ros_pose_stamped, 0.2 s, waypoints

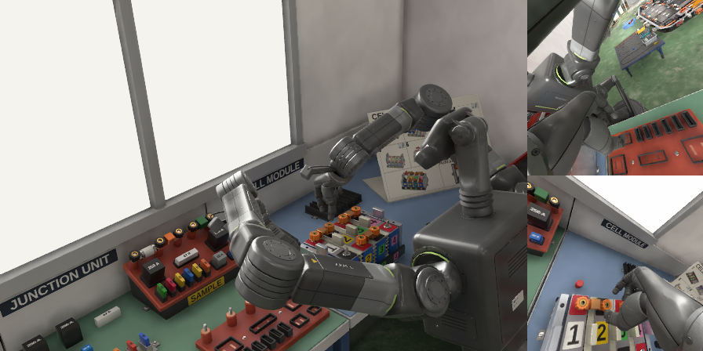R 443 41 1016, 0 0 -100, 91 -40 0, 20, tips 15 22 124, 15 71 126, 6 43 73, -10 40 63, -22 40 57. L 328 333 1004, 0 0 -100, 98 19 0, 20, tips 15 -22 124, 15 -71 126, 7 -43 74, -10 -40 66, -22 -39 59. Base. Camera -412 1020 1724, 68 -61 -41, -69 -72 -8
right_pose: {position: {x: 0.4430, y: 0.0411, z: 1.0159}, orientation: {x: 0.838, y: 0.546, z: -0.002, w: 0.001}}
right_gripper: {position: 0.0200}
right_thumb: {thumb_x: 0.0148, thumb_y: 0.0222, thumb_z: 0.1241}
right_index: {index_x: 0.0153, index_y: 0.0713, index_z: 0.1257}
right_middle: {middle_x: 0.0059, middle_y: 0.0430, middle_z: 0.0731}
right_ring: {ring_x: -0.0101, ring_y: 0.0403, ring_z: 0.0630}
right_little: {little_x: -0.0219, little_y: 0.0397, little_z: 0.0574}
left_pose: {position: {x: 0.3282, y: 0.3330, z: 1.0041}, orientation: {x: 0.635, y: 0.773, z: -0.002, w: 0.001}}
left_gripper: {position: 0.0201}
left_thumb: {thumb_x: 0.0152, thumb_y: -0.0223, thumb_z: 0.1244}
left_index: {index_x: 0.0153, index_y: -0.0714, index_z: 0.1257}
left_middle: {middle_x: 0.0066, middle_y: -0.0435, middle_z: 0.0738}
left_ring: {ring_x: -0.0101, ring_y: -0.0404, ring_z: 0.0664}
left_little: {little_x: -0.0216, little_y: -0.0387, little_z: 0.0594}
base: {forward: 0.0000, left: 0.0000, turn_left: 0.000}

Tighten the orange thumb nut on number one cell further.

right_pose: {position: {x: 0.4432, y: 0.0493, z: 1.0198}, orientation: {x: 0.790, y: 0.613, z: 0.000, w: -0.002}}
right_gripper: {position: 0.0198}
right_thumb: {thumb_x: 0.0144, thumb_y: 0.0220, thumb_z: 0.1241}
right_index: {index_x: 0.0145, index_y: 0.0708, index_z: 0.1256}
right_middle: {middle_x: 0.0058, middle_y: 0.0432, middle_z: 0.0737}
right_ring: {ring_x: -0.0102, ring_y: 0.0404, ring_z: 0.0642}
right_little: {little_x: -0.0215, little_y: 0.0395, little_z: 0.0584}
left_pose: {position: {x: 0.3282, y: 0.3341, z: 1.0040}, orientation: {x: 0.561, y: 0.828, z: -0.002, w: 0.001}}
left_gripper: {position: 0.0202}
left_thumb: {thumb_x: 0.0153, thumb_y: -0.0224, thumb_z: 0.1245}
left_index: {index_x: 0.0153, index_y: -0.0718, index_z: 0.1258}
left_middle: {middle_x: 0.0065, middle_y: -0.0434, middle_z: 0.0739}
left_ring: {ring_x: -0.0101, ring_y: -0.0405, ring_z: 0.0664}
left_little: {little_x: -0.0211, little_y: -0.0388, little_z: 0.0588}
base: {forward: -0.0001, left: 0.0000, turn_left: 0.000}
